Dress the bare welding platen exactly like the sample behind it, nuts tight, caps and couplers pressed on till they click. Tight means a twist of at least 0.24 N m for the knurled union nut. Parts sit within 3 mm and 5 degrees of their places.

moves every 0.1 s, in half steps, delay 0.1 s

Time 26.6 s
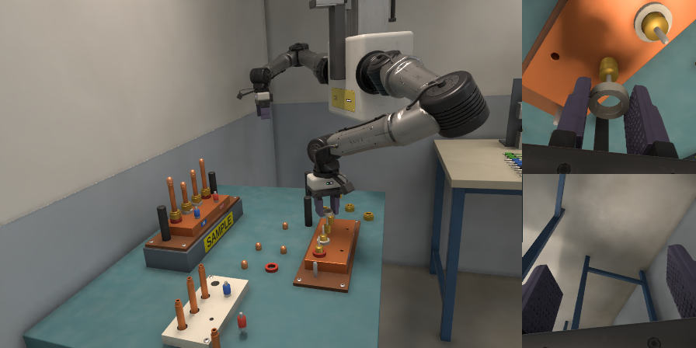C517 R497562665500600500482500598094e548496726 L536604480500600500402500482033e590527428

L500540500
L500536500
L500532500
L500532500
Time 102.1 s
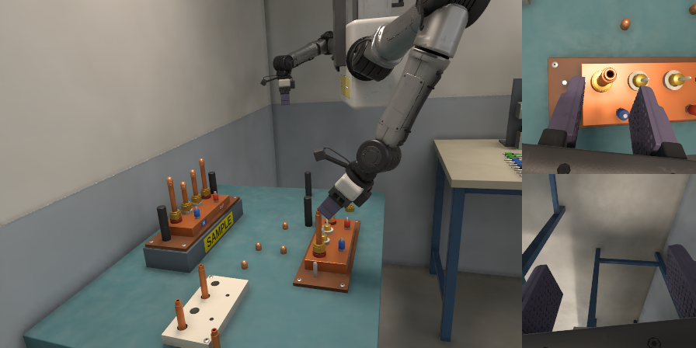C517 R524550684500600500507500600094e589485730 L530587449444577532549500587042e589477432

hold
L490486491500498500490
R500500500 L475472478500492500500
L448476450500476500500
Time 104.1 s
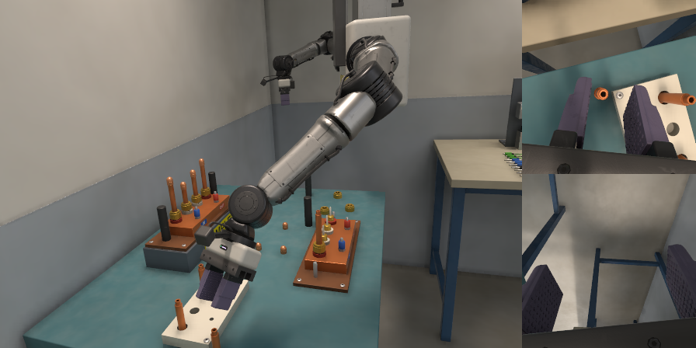C517 R524551684500600500507500600094e589485730 L467601383457577453425499566032e548521434

L498518496498498501500
hold
hold
L500516500
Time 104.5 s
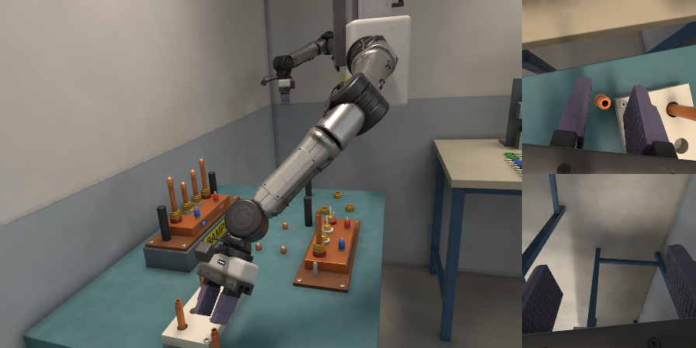C517 R524551684500600500507500600094e589485730 L466606382459576450423500564032e545524437

L500534500
L501548502
L501552502
L500546500
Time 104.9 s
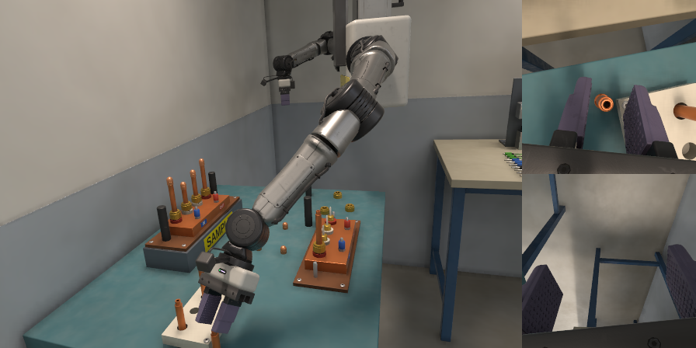C517 R524551684500600500507500600094e589485730 L466612382459576450423500564032e542529439

L500534500499500498468
L500518500
hold
hold
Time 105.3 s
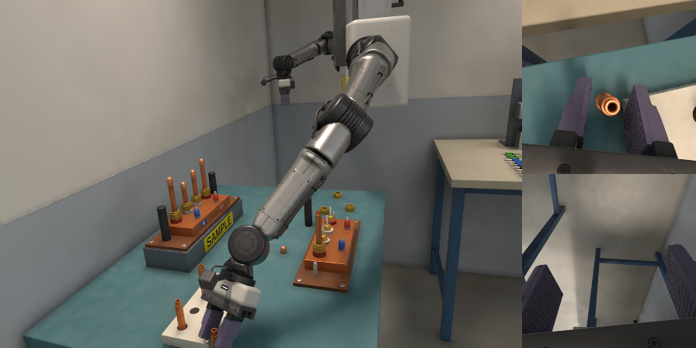C517 R524551684500600500507500600094e589485730 L466619383459577450423500564032e539535443

hold
hold
hold
hold
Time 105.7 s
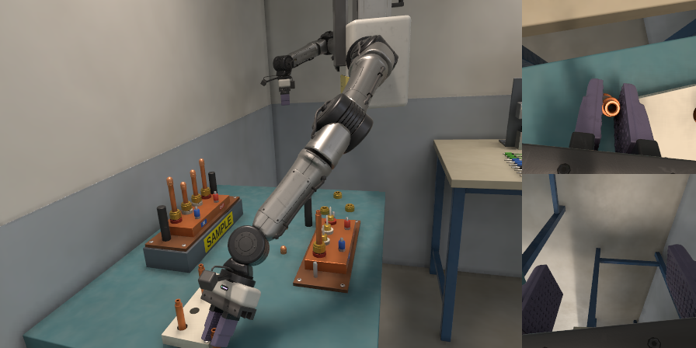C517 R524551684500600500507500600094e589485730 L466620383459577450423500564014e538535443

L500496500
L504480505500498500500
L510464513500494500500
L528456536500486500500
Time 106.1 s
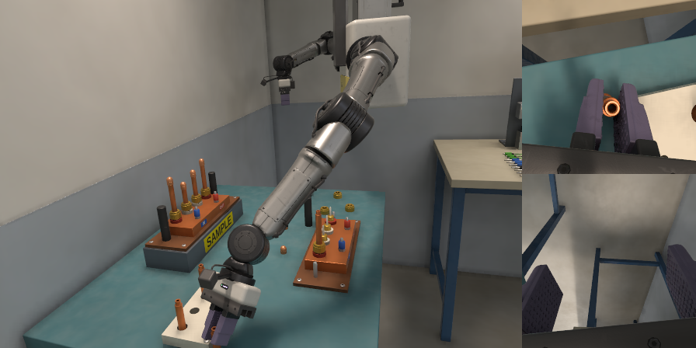C517 R524551684500600500507500600094e589485730 L466618383459577450423500563014e540533442

L543458560500478500500
L553460584501470502500e549444466
L556464602500462500500
L557466613500456500500
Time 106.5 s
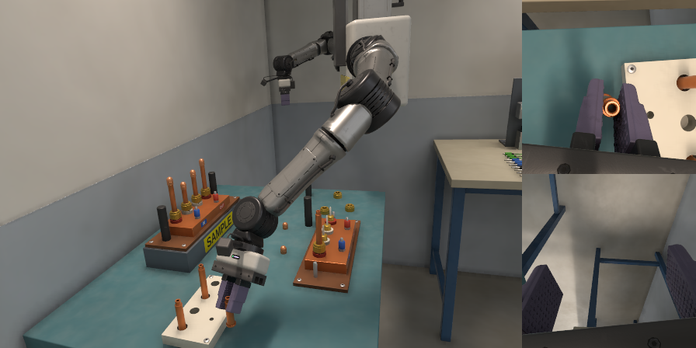C517 R524551684500600500507500600094e589485730 L474609395467576444414500551014e551521434

L557470619502454499500
L557470619502452499500
L559468618501452497500
L563468619501452497500
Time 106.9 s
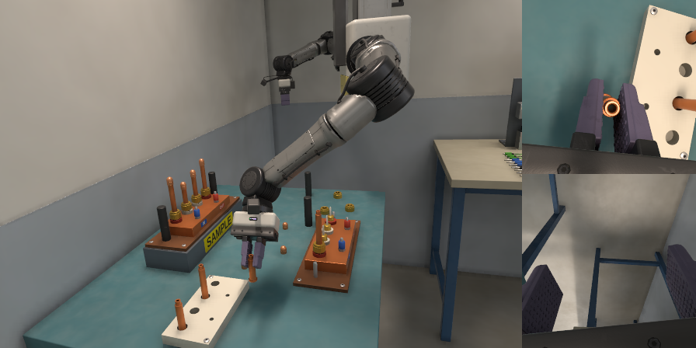C517 R524551684500600500507500600094e589485730 L485602419486576437402499521014e555517432

L571470616501454497500
L581470609499454498500
L590468601499454498500
L600470592501452497500
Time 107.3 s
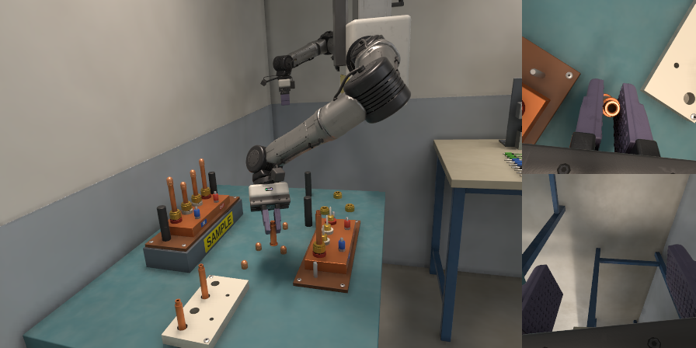C517 R524551684500600500507500600094e589485730 L499595444507576436401499488014e553518432

L610472579501454497500
L591480555501464497500
L554492529500480496500e511502495
L525498513500490496500e514514496
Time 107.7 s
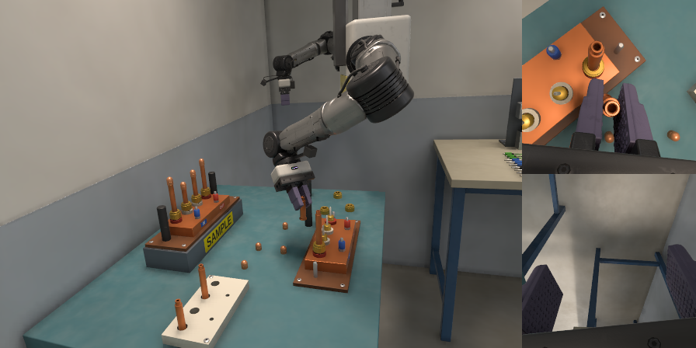C517 R524551684500600500507500600094e589485730 L519589460525577441409498459014e555517432

L517502508501494497500e517522499
L517502510e520528500
L517502508502498499500e524530501
L519500505500496500500e530528498
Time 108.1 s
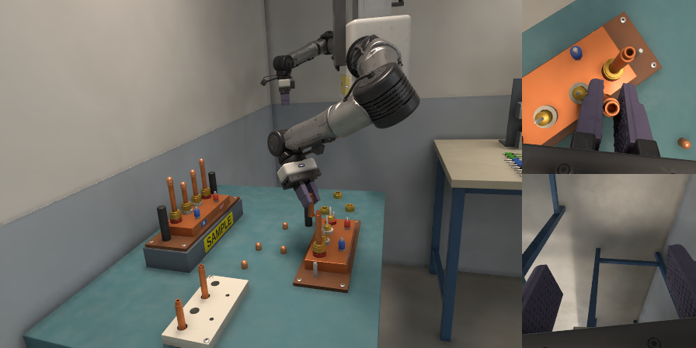C517 R524551684500600500507500600094e589485730 L524588463529576443411500454014e558521432

L519500503500494500500e528526499
L517500504e524524501
L517500504500496500500e522520501
L519506503500496500500e522520501
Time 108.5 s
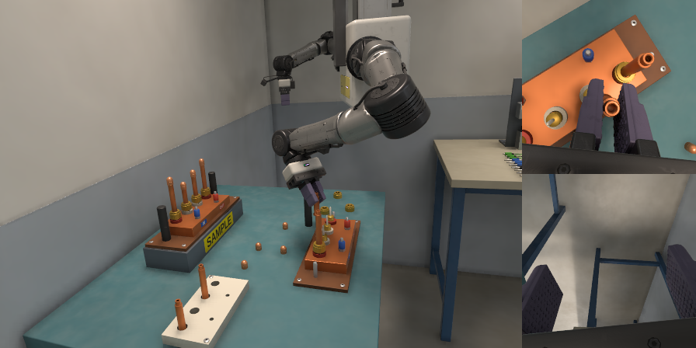C517 R524551684500600500507500600094e589485730 L528589464531577444412500452014e564527432

L519518503500496500500e521526504
L514518503e514518503
Le505508502
L500502500
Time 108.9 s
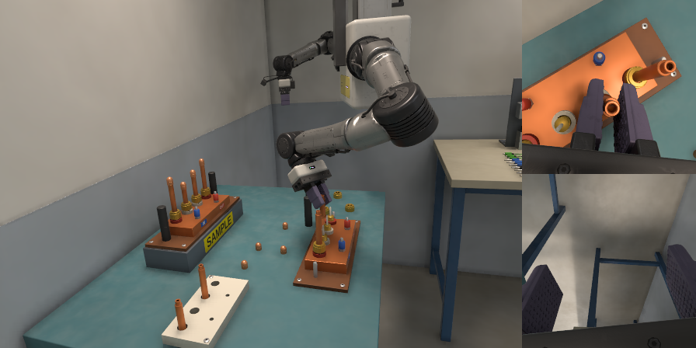C517 R524551684500600500507500600094e589485730 L531591465533577445414500449014e568531432

hold
hold
hold
L499514503
L500526504
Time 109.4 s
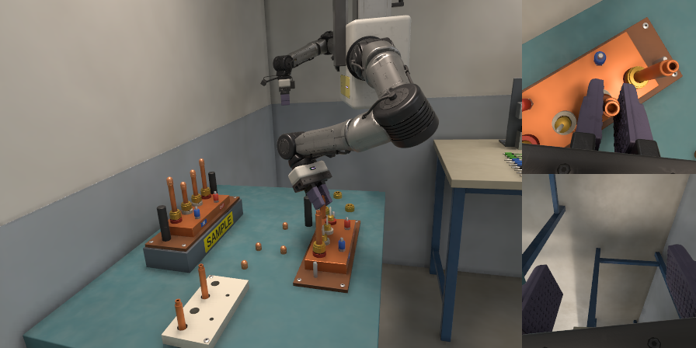C517 R524551684500600500507500600094e589485730 L531591465533577445414500450014e568531432

L502530504
L500524500
L499528498
L500534500
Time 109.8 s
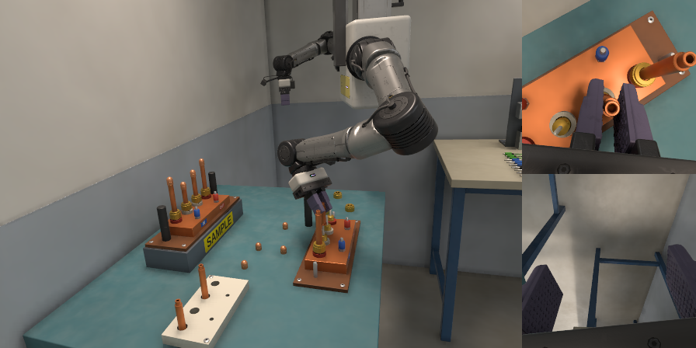C517 R524551684500600500507500600094e589485730 L531596465533577445414500449014e569536434

L501534502
L501528502
L501516502
hold
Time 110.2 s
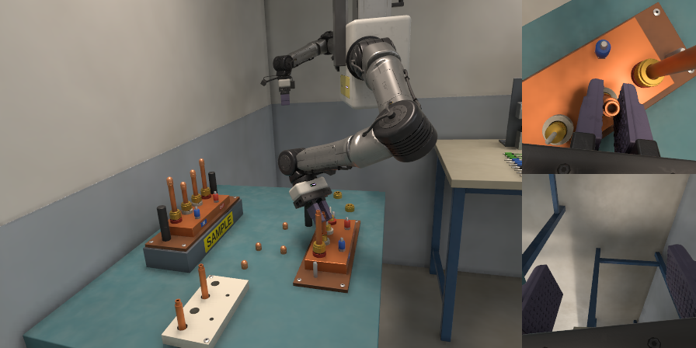C517 R524551684500600500507500600094e589485730 L531603465533577444414500450014e570540435

hold
L500502500500500500515
L500502500500500500511
hold
hold
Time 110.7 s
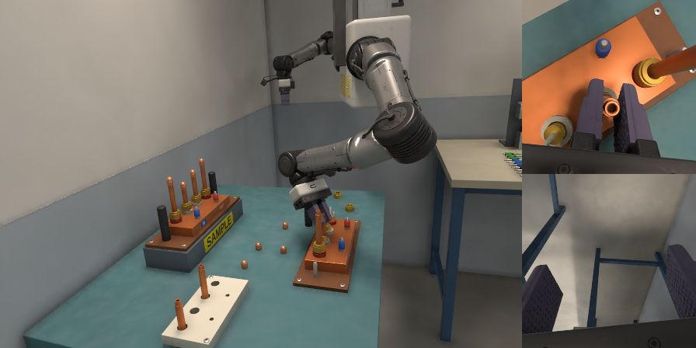C517 R524551684500600500507500600094e589485730 L531604465533576444414500450014e570541436

L500502500
hold
L500492500
L500478500
L500464500
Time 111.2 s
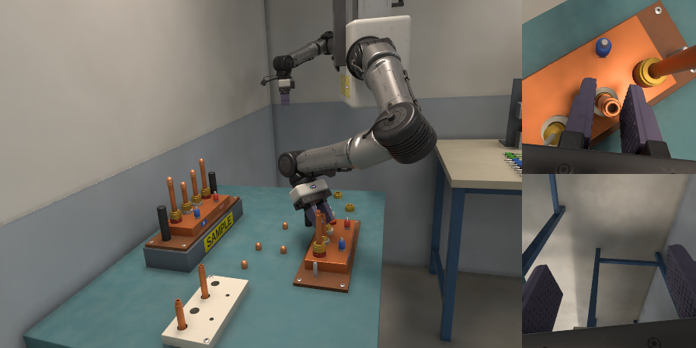C517 R524551684500600500507500600094e589485730 L531604465533576444414500449025e570541436

L500456500
L500458500
L500468500
L500482500
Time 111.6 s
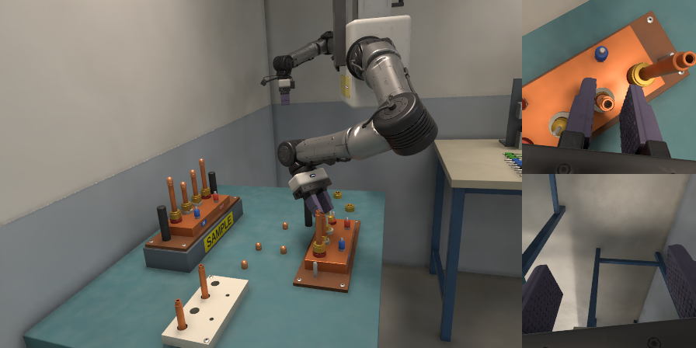C517 R524551684500600500507500600094e589485730 L531596465532576444414500450025e569535434

hold
L500498500
hold
hold
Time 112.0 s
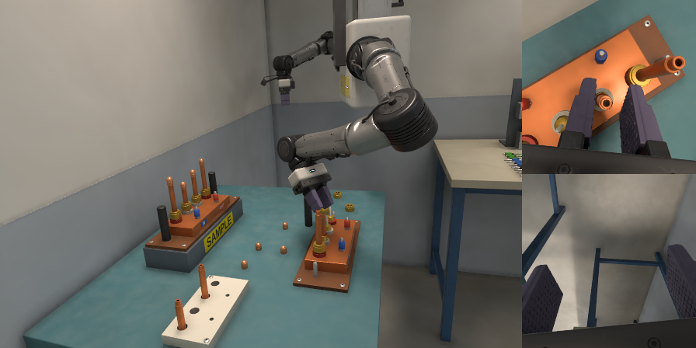C517 R524551684500600500507500600094e589485730 L531593465533576444414500450025e569534433

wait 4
R500496500 L500496500
R500484500e500484500 L500486500e499480498
R500468500e500468500 L500468500e500464500
R500454500e500454500 L500454500e500452500
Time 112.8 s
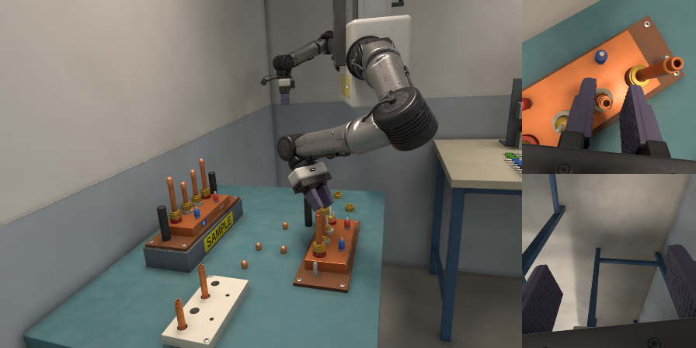C517 R524549684500600500507500600094e589484730 L531592465533576444414500450025e568532433

R500446500e502450499 L500446500e499446498
R500446500e502448499 L500444500e499446498
R500450500e502450499 L500448500e499450498
R500454500e500454500 L500456500e500454500
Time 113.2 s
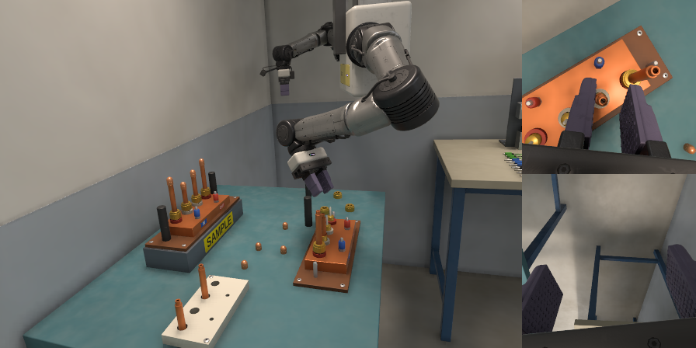C517 R524538684500600500507500600094e589473730 L531581465533576444414500450025e568521433

R500456500e500456500 L500456500e500456500
R500464500e498460501 L500462500e503462501
R500476500e498472501 L500478500e503474503
hold
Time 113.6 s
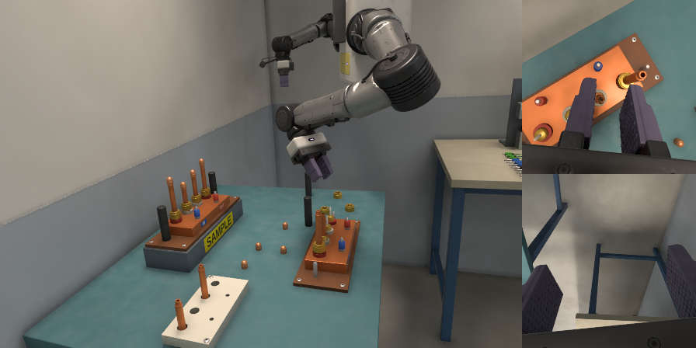C517 R524529684500600500507500600094e589464730 L531572465533576444414500450025e568512433

hold
hold
hold
hold
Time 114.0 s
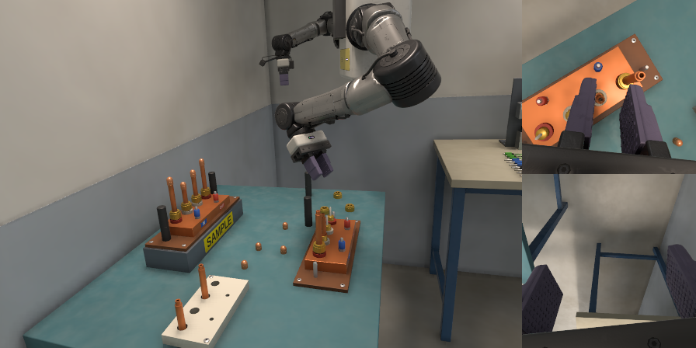C517 R524528684500600500507500600094e589463730 L531571465533576444414500449025e568511433

R500500500 L501498502502500499500
L502500504504500498500
L503504507506500498500
L506508515511500495500
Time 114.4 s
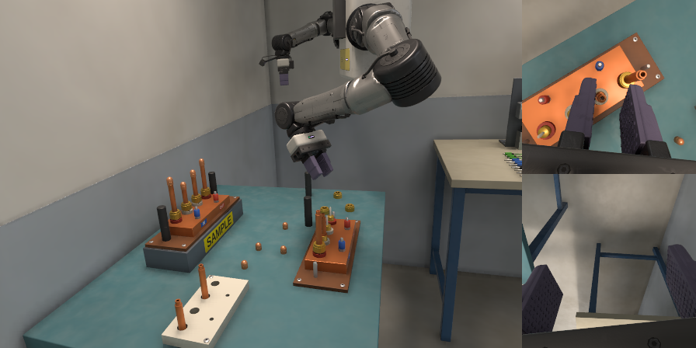C517 R524528684500600500507500600094e589463730 L531571466533577446414501450025e568511433

L508512525517502493500e496502502
L511516532520502491500e494500501
L515516539526502489500e494500501
L520516546531500487500e496500502
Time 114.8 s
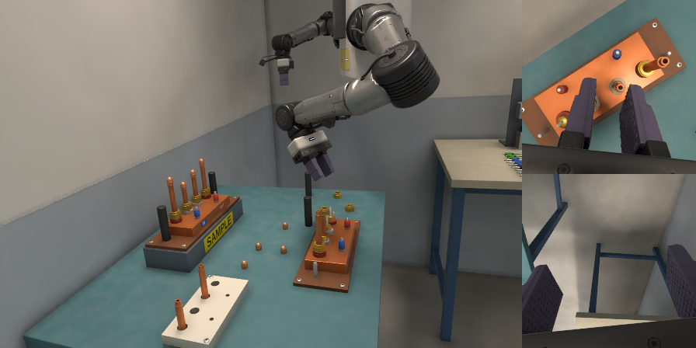C517 R524528684500600500507500600094e589463730 L533574471537582455414512451025e568511433

L523516553535498485500e496502502
L525516563539498485500e494502502
L528512571545498483500e494504502
L529504579549496482500e492502501
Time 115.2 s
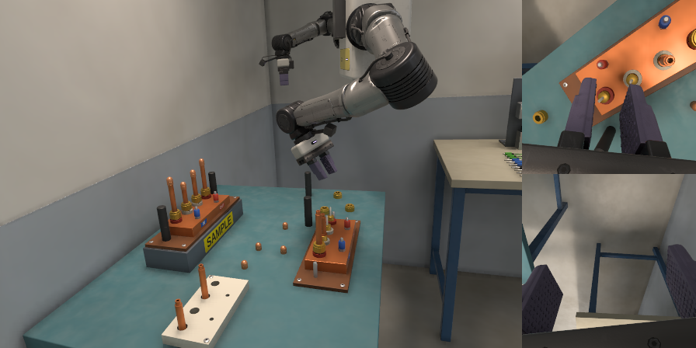C517 R524528684500600500507500600094e589463730 L538577483545586478416533457025e567512434

L530498585550492481500e490502502
L530490592552488480500e490502502
L530480596554484479500e489502505
L525470600556482478500e491504504
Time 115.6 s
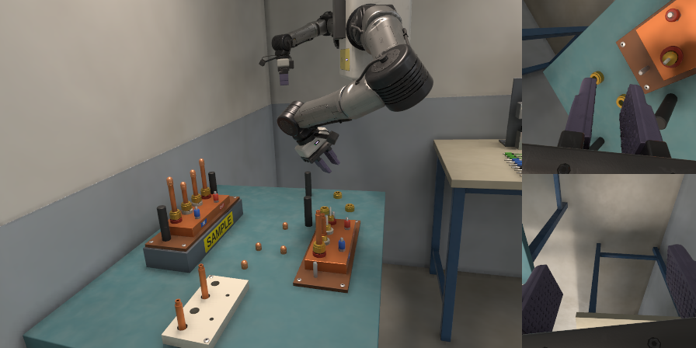C517 R524528684500600500507500600094e589463730 L544576502557581513425558469025e565513434

L519460601556478478500e489504505
L512452599555472477500e488502503
L502444597554466475500e488502503
L492438593553462476500e488502503
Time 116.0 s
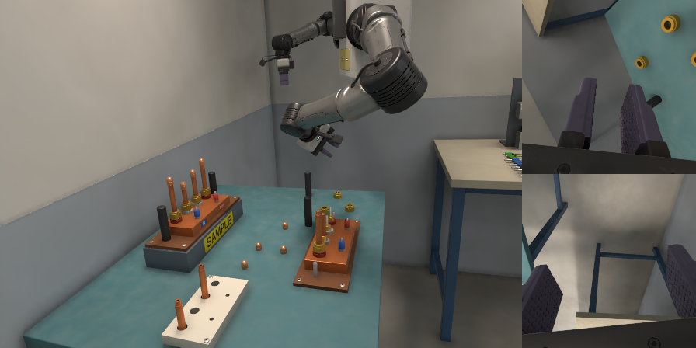C517 R524528684500600500507500600094e589463730 L547569521562562547437576483025e563514435

L480434587547458473500e488502503
L468434579540454472500e486502504
L456440571536450472500e486500504
L445448560531448470500e486500504
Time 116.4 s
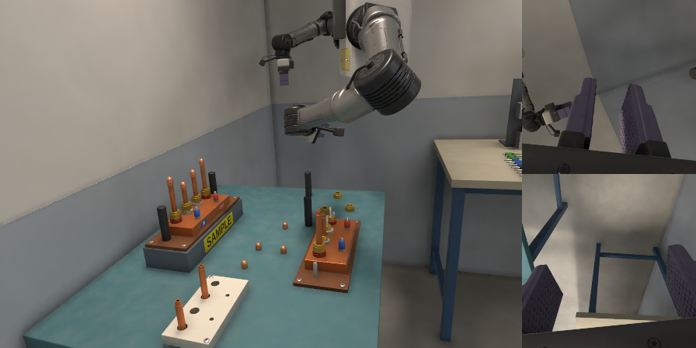C517 R524528684500600500507500600094e589463730 L542554541548526584457590496025e560514436

L436458549523446466500e486500504
L429470539514446466500e486500504
L428486530506446463500e486500504
L429502522499448461500e486500504
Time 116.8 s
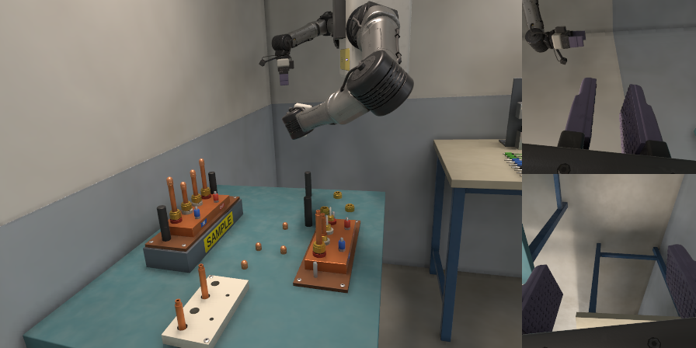C517 R524528684500600500507500600094e589463730 L530546550520506598477597499025e556515437

L432518514492450460500e484498504
L441534505485454459500e484498504
L452548501479460457500e487498501
L465558495475466456500e487502505
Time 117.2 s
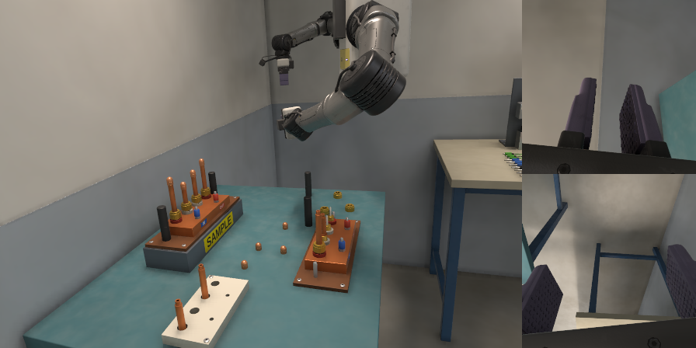C517 R524528684500600500507500600094e589463730 L515551553484512598512599490025e553514438

L480562489472470455500e486496504
L495566483470476454500e486494504
L509570481467482453500e486496504
L520568481467486453500e486498504
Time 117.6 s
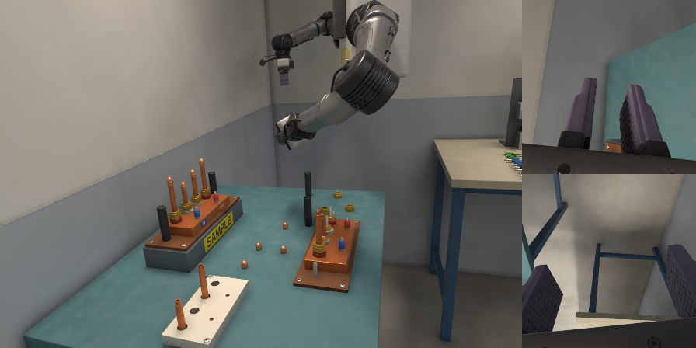C517 R524528684500600500507500600094e589463730 L512564550474538589547585477025e550514439

L532562478468492455500e486496504
L542554476469498457500e486494504
L548546475471500458500e488494503
L552538478474504459500e488496503
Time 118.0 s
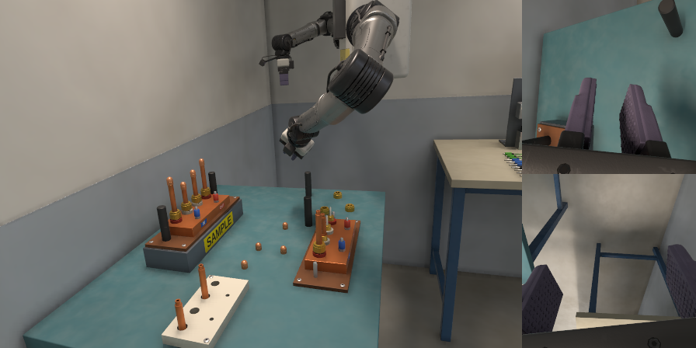C517 R524528684500600500507500600094e589463730 L519577545486563576572559464025e547513439

L553532477477506460500e489496505
L554524479478508464500e489496505
L552518480481508467500e490496502
L550512481485508469500e490496502
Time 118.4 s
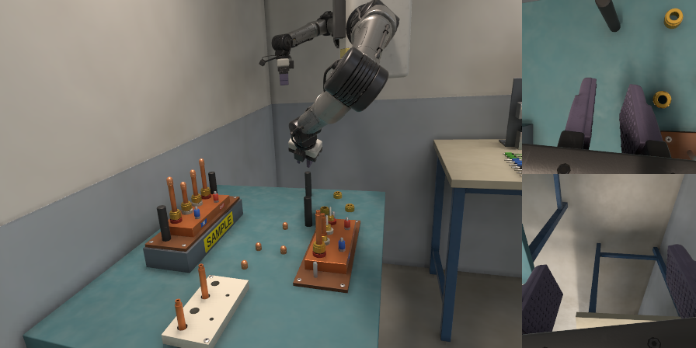C517 R524528684500600500507500600094e589462730 L531583541509576565583530453025e545512440

L544506481486508471500
L539502484487508475500
L532500489491506480500
L527498491493506483500
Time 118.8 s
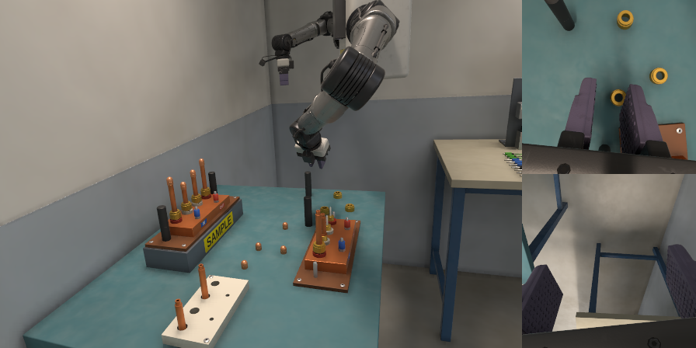C517 R524528684500600500507500600094e589463730 L540584538528577557584509447025e543512440

L520498491495504487500
L513500495497504493500
L507500497498502496500
hold
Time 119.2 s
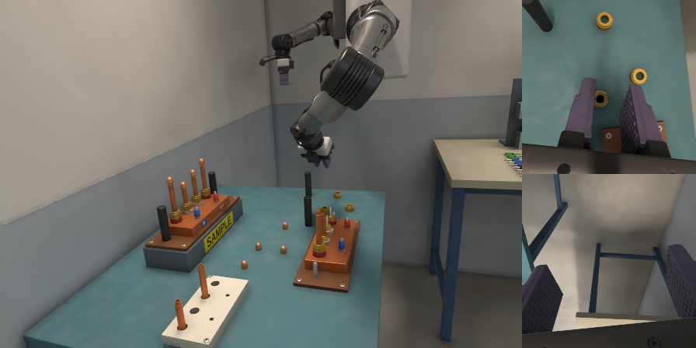C517 R524528684500600500507500600094e589463730 L544584536536577554583500444025e543512440

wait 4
L499500498
hold
hold
hold
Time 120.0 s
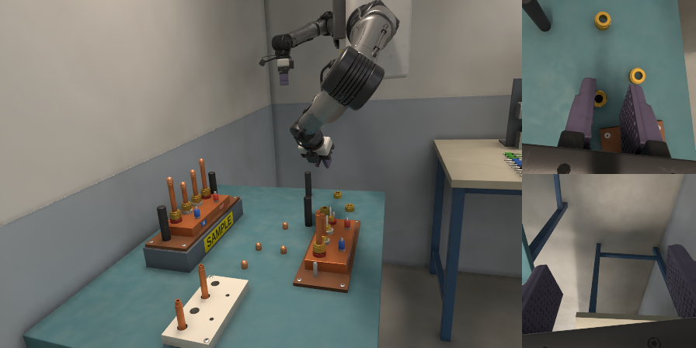C517 R524528684500600500507500600094e589463730 L544584536536577553583500444025e543511440

L499518503500510500524
L498538505500522500500
L501558506500540500500
L503572501500556500500e445544554
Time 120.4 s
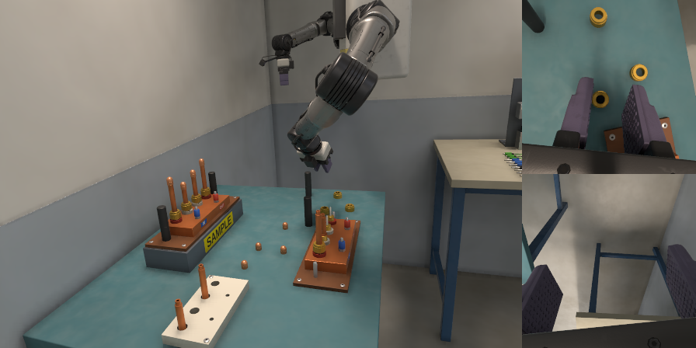C517 R524528684500600500507500600094e589463730 L543589536541577549577500436033e541514442

L503582497500566500500e439548565
L501584493500566500500
L503576492500560500500
L504566494500552500500
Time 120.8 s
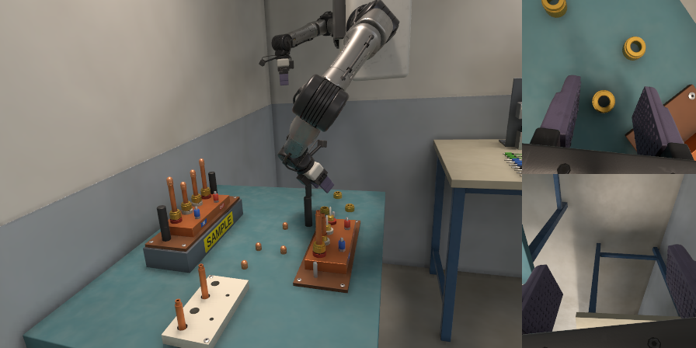C517 R524528684500600500507500600094e589463730 L544604536558576529545500411049e529524455

L500552496498534501500
L499538498498518501500
L499520498
hold
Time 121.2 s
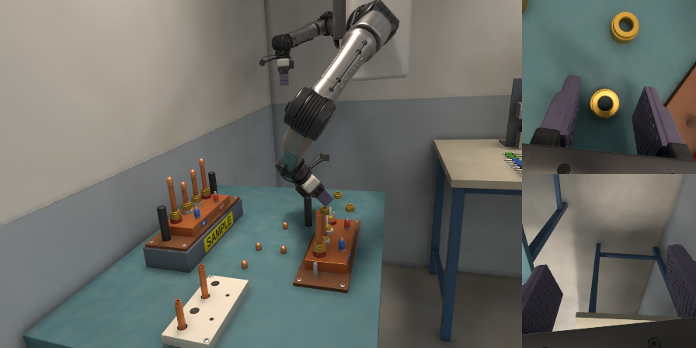C517 R524528684500600500507500600094e589463730 L544616535564576512518500402049e524531464

hold
hold
L500516500
L500534500
L502540499
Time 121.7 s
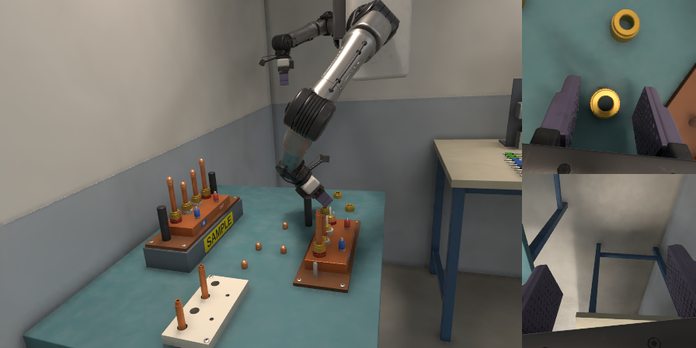C517 R524528684500600500507500600094e589463730 L544618535563576512519500402049e524533465

L500534500501502502460
L500520500501502502460
L500508500500500500460
L500500500500500500460
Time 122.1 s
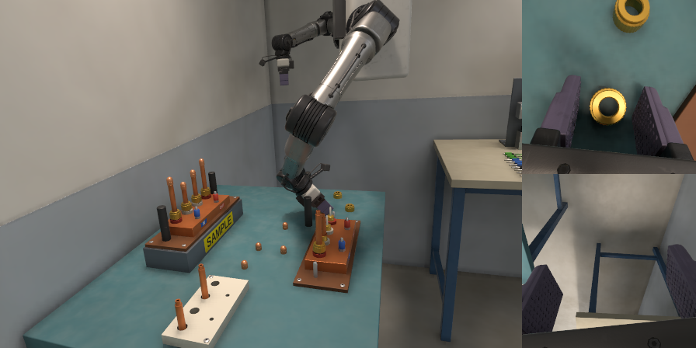C517 R524528684500600500507500600094e589463730 L545625535563577512518500402044e525536468

L500500500500500500465
hold
L500496500
L499478498e492484492
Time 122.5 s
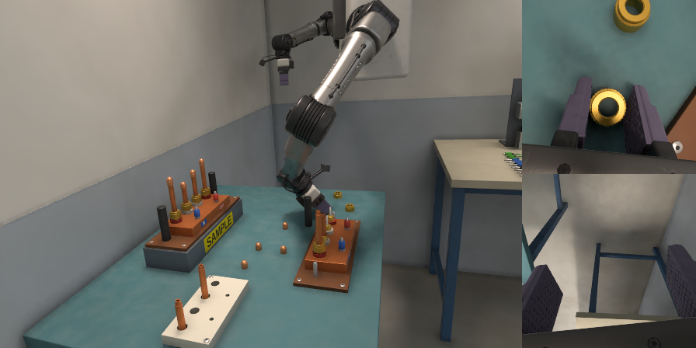C517 R524528684500600500507500600094e589463730 L545625535563576512518500402031e525536468

L497454493500502500500
L494426476500506500500
L492406456500512500500
L487406427500516500500
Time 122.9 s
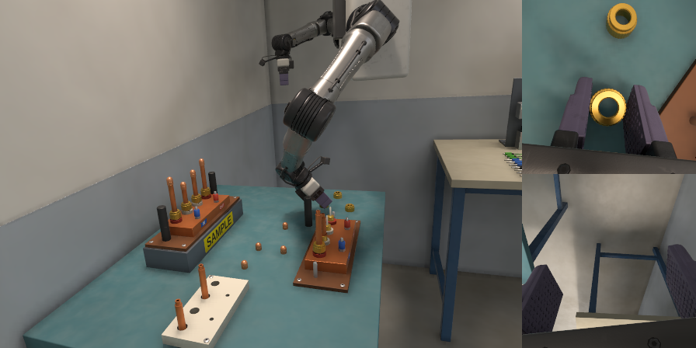C517 R524528684500600500507500600094e589463730 L544616533563577511516500401031e524531464

L480416402499516498500
L478432386499516498500e537420428
L476448376499518498500e544424434
L476460371499518498500e551434441
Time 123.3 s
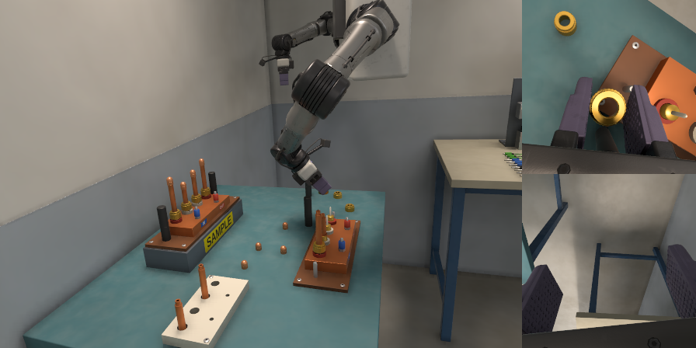C517 R524528684500600500507500600094e589463730 L541598514564577504505500400031e530514449

L474468368499518498500e556442448
L474472368500518500500e557448456
L474474372500516500500
L478486386498514501500
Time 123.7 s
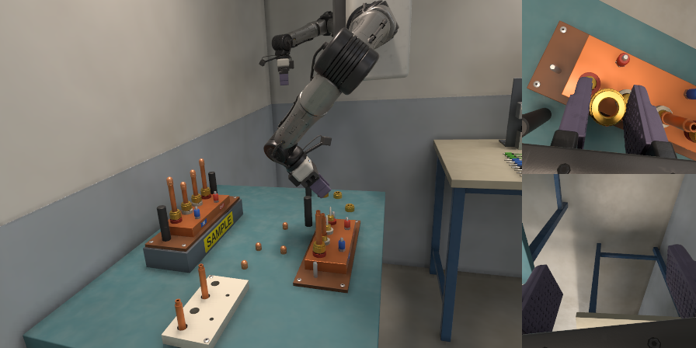C517 R524528684500600500507500600094e589462730 L536591487564577496493501400031e542502438

L482498406497512499500
L487512438
L491520469
L495516489
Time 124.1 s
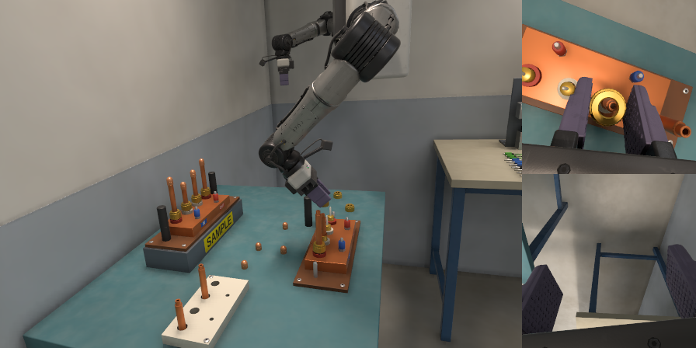C517 R524528684500600500507500600094e589462730 L533589467564576491485500401031e548497434

L498508496
hold
L500500500
L500500500
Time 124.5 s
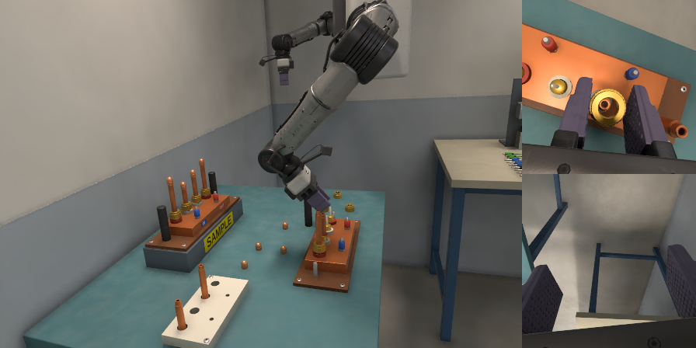C517 R524528684500600500507500600094e589462730 L532592466564576490485500401031e548498435

L500510500
L502522499
L501534502500502500500
L500538500
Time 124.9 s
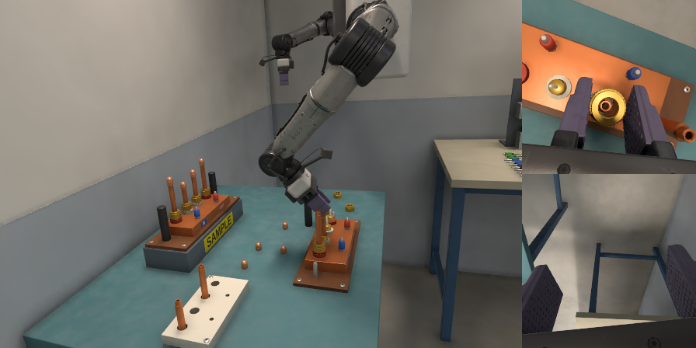C517 R524528684500600500507500600094e589462730 L532595466564576490485500401031e547499435

L500538500
L500536500
L500542500e480520515
L500546500e478520516
